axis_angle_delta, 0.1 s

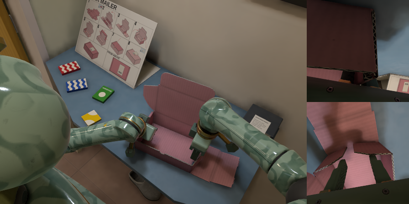R 493 -117 65, 0 8 -100, -100 -5 -1, 45. L 503 91 28, 62 10 -77, -5 100 8, 13. Base. Camera 49 -194 761, 58 34 -74, 53 -85 3

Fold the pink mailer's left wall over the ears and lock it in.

right position: 0.1 0.0 0.0
left position: 0.1 0.1 -1.2; rotation: 0.53 0.83 -0.14 0.5; gripper: 2.5
base: 0.0 0.0 0.0
